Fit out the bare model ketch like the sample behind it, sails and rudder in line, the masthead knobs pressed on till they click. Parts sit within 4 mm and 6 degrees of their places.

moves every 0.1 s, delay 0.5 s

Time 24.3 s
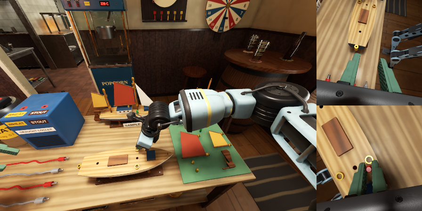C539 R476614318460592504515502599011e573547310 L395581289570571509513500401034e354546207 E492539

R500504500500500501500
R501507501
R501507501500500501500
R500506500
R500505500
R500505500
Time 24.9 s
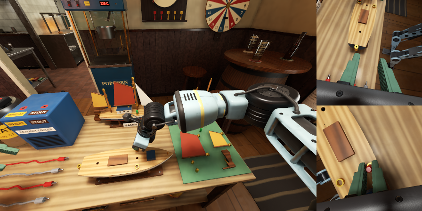C539 R473615319460591504512501599011e570548311 L395581289570571509513500401034e354546207 E492539

hold
hold
hold
R500501500500500500513
hold
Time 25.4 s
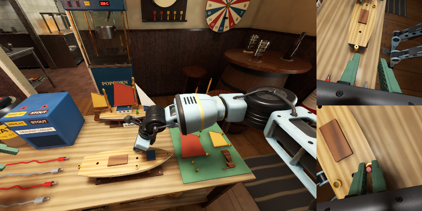C539 R473619319458591504512502599011e571550310 L395581289570571509513500401034e354546207 E492539

R500500500
hold
R500494500
R500485500
R505481503500504500500
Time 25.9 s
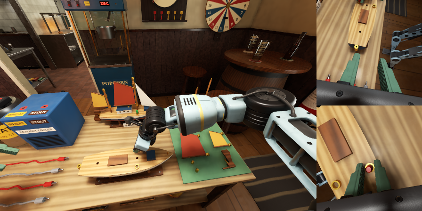C539 R473619319458591504512502599024e571551310 L395581289570571509513500401034e354546207 E492539

R515483508500510500500
R528490515500518500500
R539499521500526500500e530492494
R546506525500530500503e533496492
R549507526500532500500e532499491
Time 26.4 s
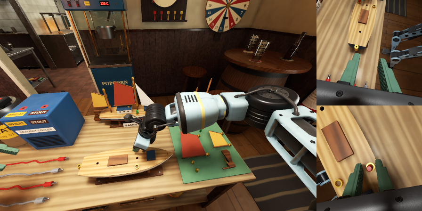C539 R473615319458591504513501599024e571549310 L395581289570571509513500401034e354546207 E492539

R549509525500532500500
R549508525500532499500
R549508525500532499500
R549508525500532500500e521503491
R550509524500532500500e519503491
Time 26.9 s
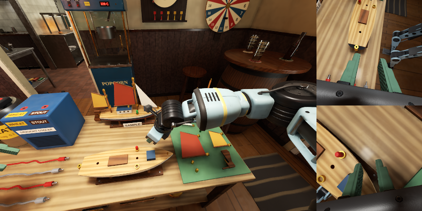C539 R492614329464591521553501585027e584545308 L395581289570571509513500401034e354546207 E492539

R550510523501532500500e515504492
R549511523501531499500
R549513522500531499500
R548514522500531500500
R548516521500531500500e506508496
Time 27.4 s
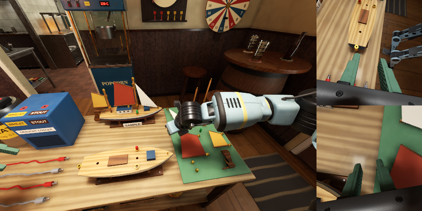C539 R518618342482591537591501541027e598547303 L395581289570571509513500401034e354546207 E492539

R546517520500529500500e504507497
R544517519500528500500e501508499
R537515515500524499500e499508500
R526511511501517499500e498506500
R514506506501509500500
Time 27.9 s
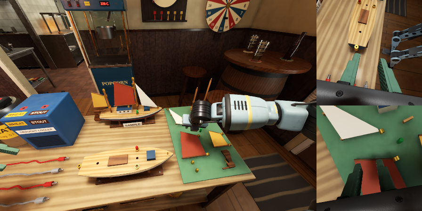C539 R544625355506591541599501483027e606551299 L395581289570571509513500401034e354546207 E492539

R506502503500504500500
hold
hold
hold
R499506499
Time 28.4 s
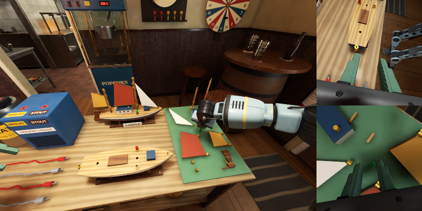C539 R563633363523591534583500444027e606555298 L395581289570571509513500401034e354546207 E492539

R499513498
R500517498
R500515500
R499512500
R499508500500500500496
R500504500
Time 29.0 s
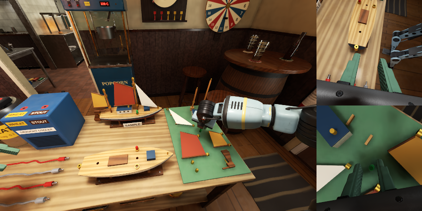C539 R564635363524591534582500443027e606556298 L395581289570571509513500401034e354546207 E492539

R500502500500500500496
hold
R500501500500500500496
hold
R500500500500500500496
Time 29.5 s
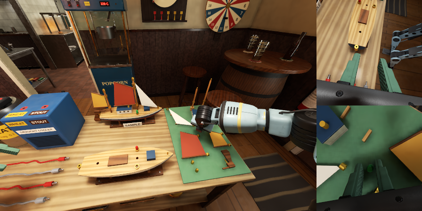C539 R564641363524591534582500443023e604560299 L395581289570571509513500401034e354546207 E492539

hold
R500499500500500500497
hold
hold
R500491500
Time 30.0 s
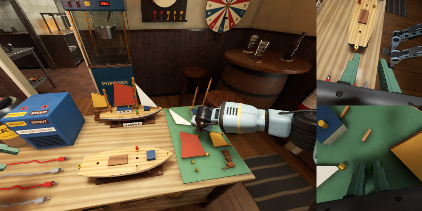C539 R564642363524591534582500443011e604560299 L395581289570571509513500401034e354546207 E492539

R499481499500499500500
R495475496500495500500
R488474493500491500500e507484498
R480471488500485500500
R472468483500480500500
R468466479500477500500
R466466478499475500500
